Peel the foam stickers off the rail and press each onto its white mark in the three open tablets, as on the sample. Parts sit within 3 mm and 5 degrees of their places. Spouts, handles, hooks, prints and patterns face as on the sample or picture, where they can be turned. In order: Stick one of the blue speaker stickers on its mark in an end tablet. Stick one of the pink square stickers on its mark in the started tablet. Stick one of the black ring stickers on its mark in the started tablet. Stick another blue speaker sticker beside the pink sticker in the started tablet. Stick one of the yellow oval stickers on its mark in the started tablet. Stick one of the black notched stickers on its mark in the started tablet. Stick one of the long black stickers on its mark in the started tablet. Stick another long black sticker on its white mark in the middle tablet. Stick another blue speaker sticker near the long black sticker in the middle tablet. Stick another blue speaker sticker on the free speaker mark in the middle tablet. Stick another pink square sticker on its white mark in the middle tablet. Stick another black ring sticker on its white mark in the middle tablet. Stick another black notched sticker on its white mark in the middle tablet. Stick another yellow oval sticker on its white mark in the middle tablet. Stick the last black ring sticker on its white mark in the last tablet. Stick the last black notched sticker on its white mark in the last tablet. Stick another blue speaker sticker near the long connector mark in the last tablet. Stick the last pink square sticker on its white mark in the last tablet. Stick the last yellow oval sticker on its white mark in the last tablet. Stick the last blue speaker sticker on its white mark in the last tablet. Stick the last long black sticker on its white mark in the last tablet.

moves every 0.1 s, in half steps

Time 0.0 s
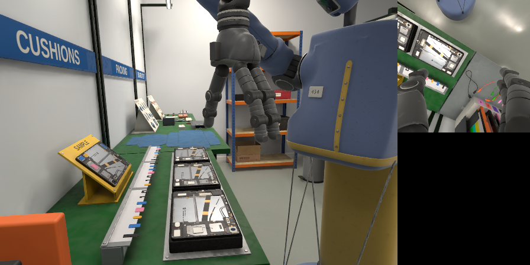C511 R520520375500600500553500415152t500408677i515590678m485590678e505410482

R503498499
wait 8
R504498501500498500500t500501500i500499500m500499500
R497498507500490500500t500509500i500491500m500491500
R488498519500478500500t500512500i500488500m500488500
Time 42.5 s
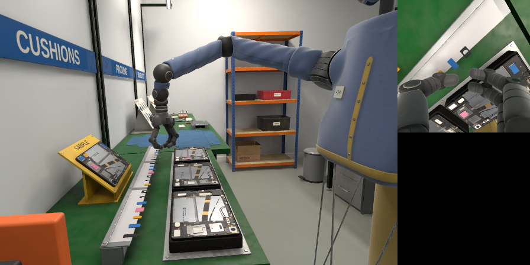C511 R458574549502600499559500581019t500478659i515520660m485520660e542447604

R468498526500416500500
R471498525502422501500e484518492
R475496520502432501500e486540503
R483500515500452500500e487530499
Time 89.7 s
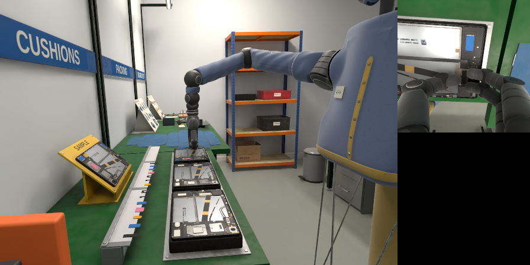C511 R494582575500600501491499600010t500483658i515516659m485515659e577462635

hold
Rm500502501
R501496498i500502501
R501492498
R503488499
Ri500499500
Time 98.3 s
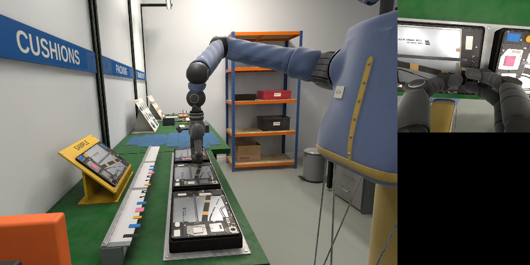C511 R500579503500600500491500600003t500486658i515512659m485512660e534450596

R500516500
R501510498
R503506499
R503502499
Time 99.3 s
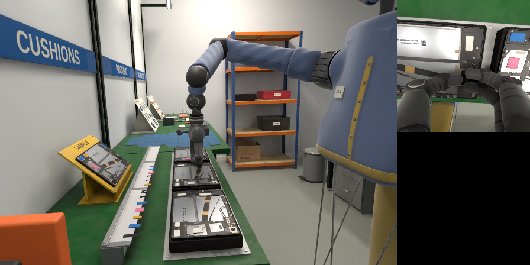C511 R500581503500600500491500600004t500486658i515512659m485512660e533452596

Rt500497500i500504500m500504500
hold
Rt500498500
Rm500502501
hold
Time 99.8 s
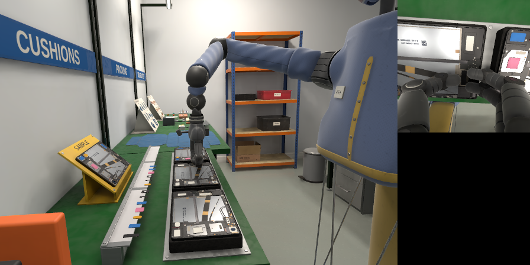C511 R500582503500600500491500600011t500482658i515516659m485515659e533452596

Rm500502501
R503494499
R503490499
R501488498
hold
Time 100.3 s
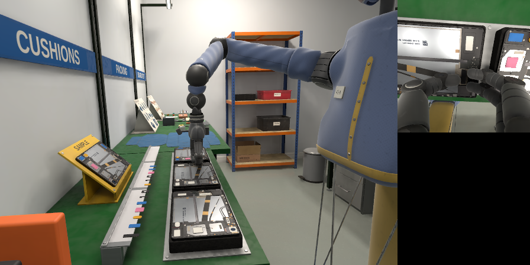C511 R500580503499600500491500600012t500482658i515516659m485516660e533452596

hold
Rt500500501
Ri500501501
Rt500505501i500496501m500495500
Rt500505500
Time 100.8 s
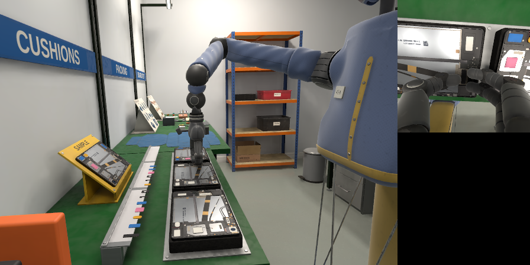C511 R500580503500600500491500600008t500484659i515515660m485514660e533452596

Rt500505500i500495500m500495500
Rt500504500i500495500m500495500
Rt500504500i500495500m500495500
Rt500504500i500496500m500496500
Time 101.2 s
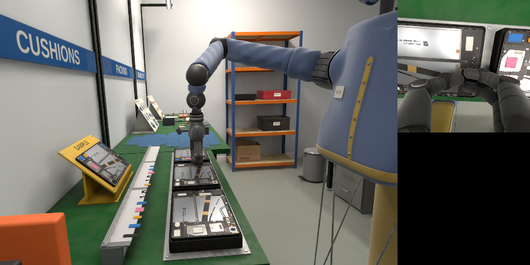C511 R500580503500600500491500600000t500490659i515509660m485508660e533452596

Rt500501499i500498499m500499499
R503498499t500501499i500498499m500498499
R503500499t500501499
hold
R501502498
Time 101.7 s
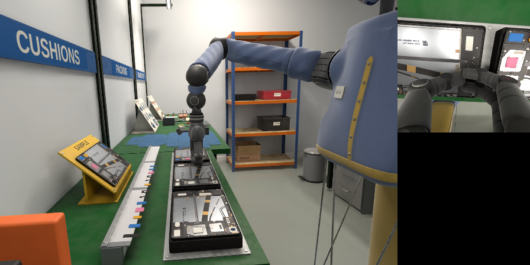C511 R500581503500600500491500600000t500491658i515507660m485506659e533452596

R501508496
R503512497
R503518499e496510499
R503522499
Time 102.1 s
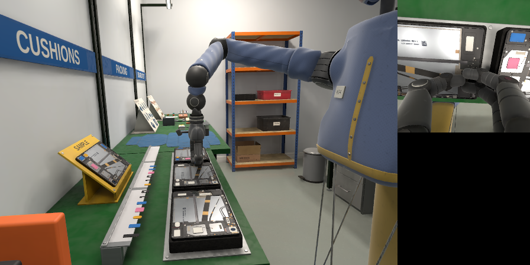C511 R500582503499600500491500600000t500491657i515507658m485506658e533452595

hold
hold
R503502499
R501484498t500498502i500502502m500502502
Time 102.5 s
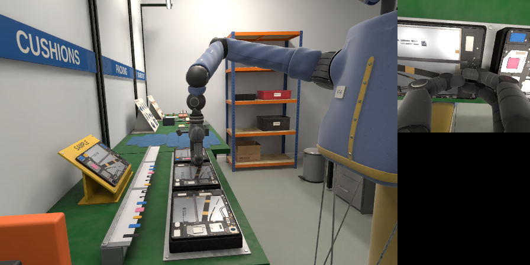C511 R500581503499600500491500600000t500491657i515506658m485506658e533452595

R489472496t500493502i500508502m500508502
R473466492t500490501i500511501m500511501
R441472485501500498500t500492500i500509500m500510500e484486474
R410478482t500495500m500506500e472488457
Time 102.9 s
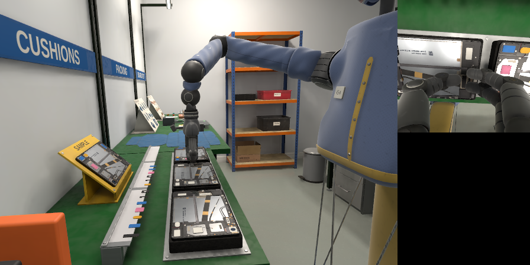C511 R492576502500600500491500600011t500482659i515516660m485516660e531449592

R386486478501500498500e463496447
R376490477e458502438
R383492480500500500500e459506436
R402496482e463508440
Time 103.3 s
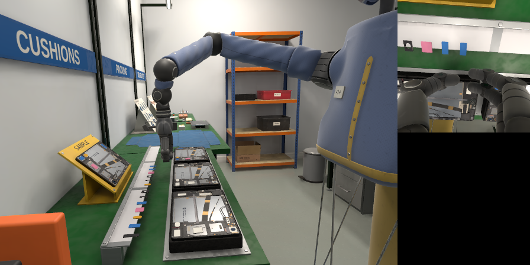C511 R466574497503600500491500600016t500480659i515518660m485518660e523448579

R432498486
R461498491501500503500
R482498497
R496498499
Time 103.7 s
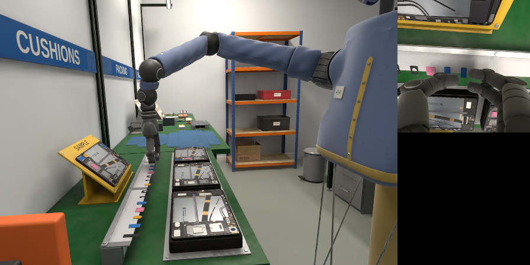C511 R455574495503600501491500600016t500480659i515518660m485519660e519449572

hold
R503498497500500500500
hold
hold
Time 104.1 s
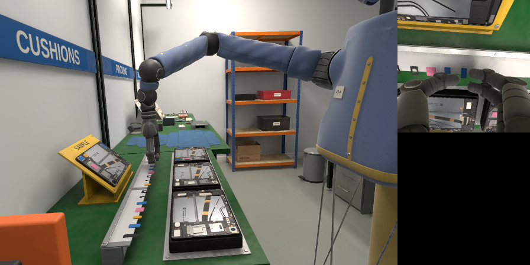C511 R455575495503600501491500600016t500480659i515518660m485519660e519449572

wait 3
R502498501
hold
R503496499
hold
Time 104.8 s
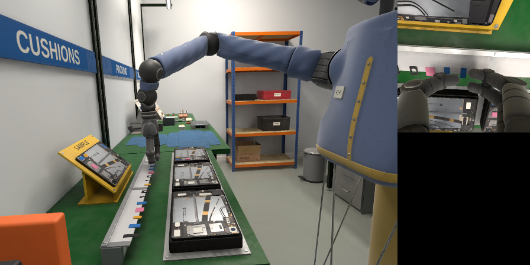C511 R455574495503600501491500600016t500480659i515518660m485519660e519449572

hold
R501506496
R500516496
R499518497
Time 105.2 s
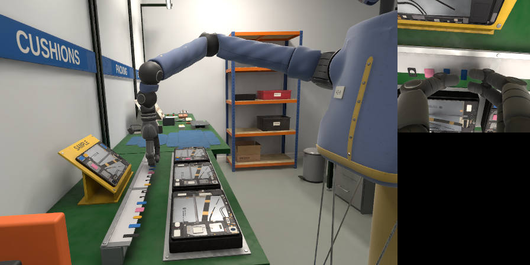C511 R455577495503600501491500600016t500480659i515518660m485519660e518450572

R501514498
R503508497
R503504497
hold
R503500499
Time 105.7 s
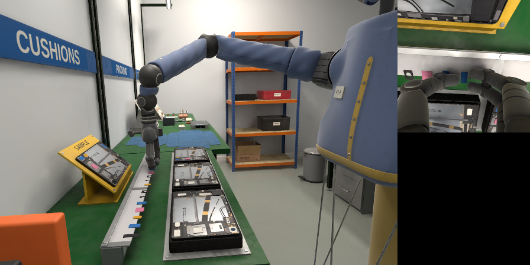C511 R455579495503600500491500600016t500480658i515518660m485519660e518452571

hold
Ri500501501
Rt500505500i500497501m500496500
Ri500496500m500495500
Rt500505500i500495500m500495500
Rt500503500i500496500m500495500
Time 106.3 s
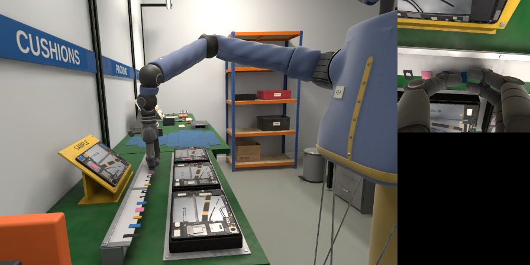C511 R455579495503600501491500600007t500485658i515515659m485515660e518452571

Rt500498500i500500501m500499500
Rt500500499i500499500m500499499
hold
R503490497t500502500i500499500m500498499
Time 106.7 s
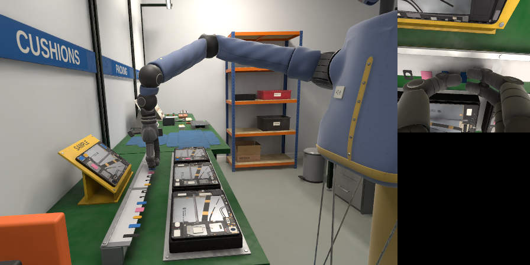C511 R455579495503600501491500600007t500484658i515514660m485514660e518452571

R505482498
R516474502
R534470507t500502499i500498499
R563474514499500502500
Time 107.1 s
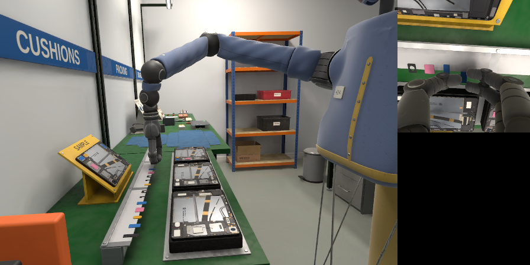C511 R458575496503600501491500600007t500485659i515514660m485514660e520449574

R588482522499500502500
R597486526499500502500e541492564
R596490523499500502500e540494557
R571494515
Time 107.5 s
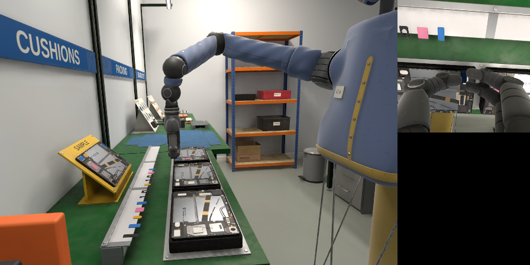C511 R478572501500600500491500600007t500485659i515514660m485514660e529447588

R544498509500500500500
R521500502
hold
hold
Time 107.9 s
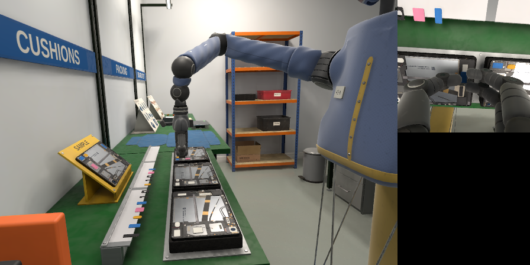C511 R484572503499600500491500600007t500485659i515514660m485514660e532447592

R503496499
R503498499
R500510500
R497522501
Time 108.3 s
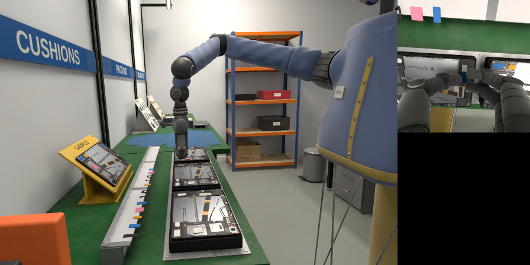C511 R484574503500600500491500600007t500485659i515514660m485514660e531448592

R496528500
R496526500502500501500
R498522499
R501516498
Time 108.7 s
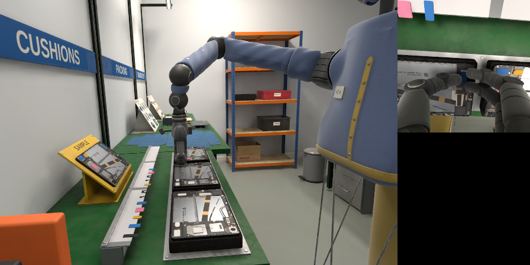C511 R483580503500600501491499600007t500485659i515514660m485514660e529451591

R502510501
R502504501
R503500499
hold
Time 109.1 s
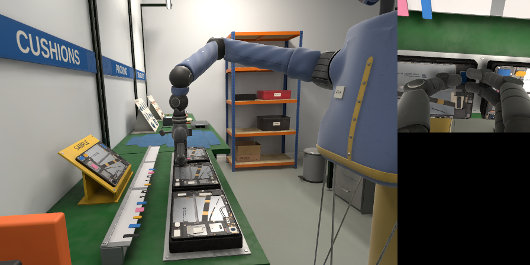C511 R483581503500600501491499600007t500485659i515514660m485514660e529452591

hold
Rt500501499i500499500m500499500
Rt500500501i500499500m500499500
Rt500498500i500502500m500502500
Rt500497500i500503500m500503500
Rt500496500i500504500m500504500
hold
Rt500497500m500503500
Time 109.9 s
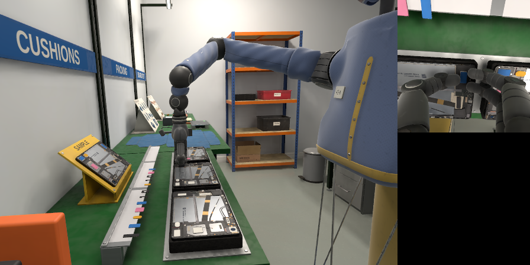C511 R483581503500600501491499600014t500481658i515518660m485517660e529452591

hold
Rm500502501
R501496498t500499501
R501492498t500500501
R503488499t500501500
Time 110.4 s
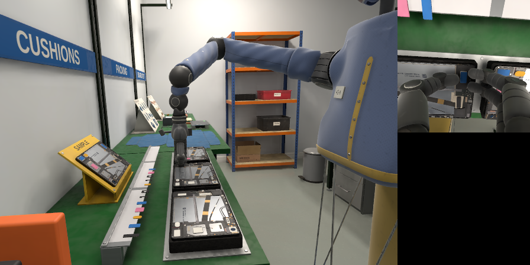C511 R482581503500600501491499600017t500479659i515518660m485519661e529452591

R503488499
Rm500500499e501496498
hold
hold
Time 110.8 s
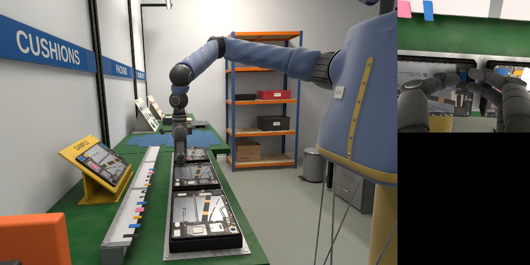C511 R482580504500600501491499600016t500480659i515518660m485519660e529451590

hold
Rt500505500i500495500m500495500
hold
Rt500504500i500495500
Rt500504500i500495500m500495500
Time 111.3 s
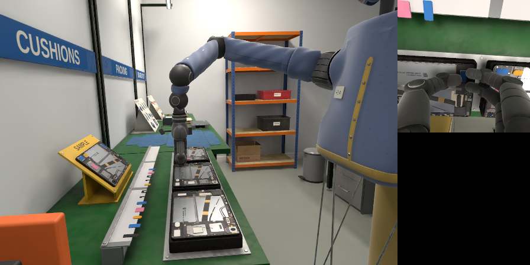C511 R483580504500600501491499600006t500485659i515513660m485514660e529451590

Ri500495500m500495500
Rt500504500i500495500m500495500
Rt500504500i500496500m500495500
Rt500504500
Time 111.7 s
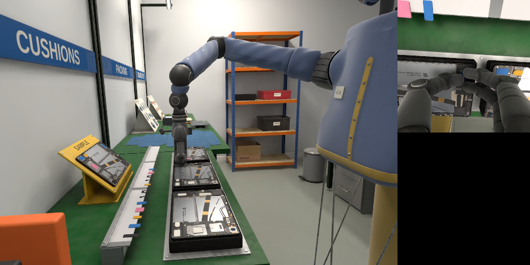C511 R483580504500600501491499600000t500490659i515507660m485508660e529451590

Rt500501499i500499499m500499499
Rt500501499i500498499m500499499
R503498497
R503500497m500499500
R501504498
R501508498
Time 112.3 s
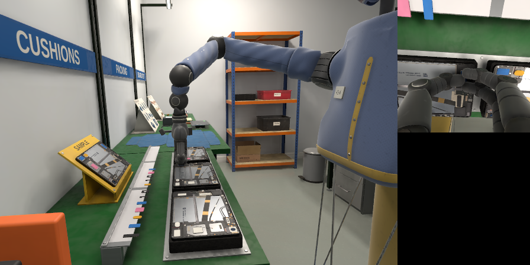C511 R483581503500600501491499600000t500491658i515506659m485507659e529451590

R503512499
R503516499
R503518499
R503518499
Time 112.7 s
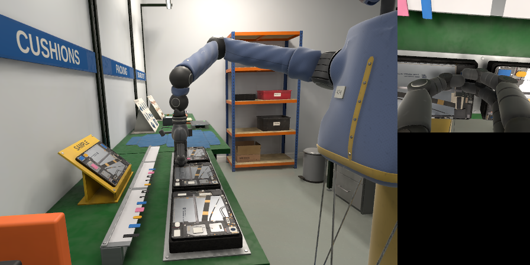C511 R483582503499600501491499600000t500491657i515506658m485507658e529452590

hold
hold
R503500499t500500501i500501501m500500501
R501482498t500496502i500505502m500505502
R489468489t500491502i500511502m500510502
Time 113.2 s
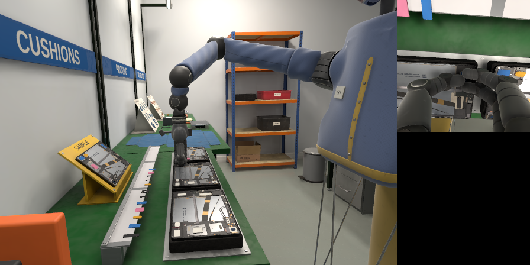C511 R482581503500600501491499600000t500490658i515507659m485508659e529452590

R475462477501500498500t500490501i500511501m500511501
R449470460e471484450
R423480446501500498500i500504500e458490427
R413488437501500498500e451500416
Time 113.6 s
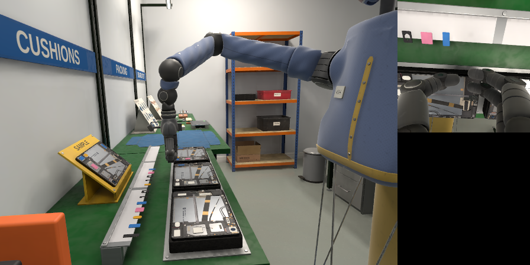C511 R471574495502600501491499600015t500480658i515518660m485518660e523448579

R418494442501500498500e453510417
R440496457e468508440
R465500473e482506465
R485498488499500502500e491508486
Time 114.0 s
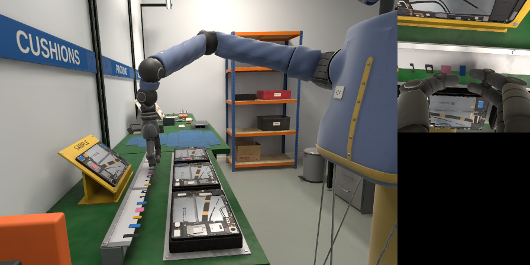C511 R457575486503600501491499600016t500480658i515518660m485518660e516448566

hold
hold
R501506498
R499516497
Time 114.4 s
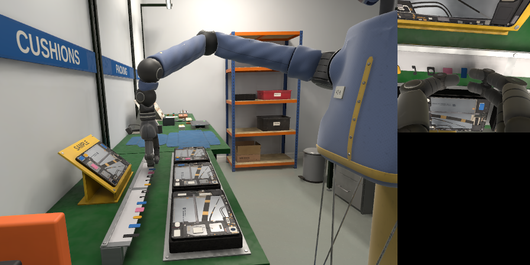C511 R456575485503600501491499600016t500480658i515518660m485518660e515449565

R499518497
R499514497
R501510498
R503506499
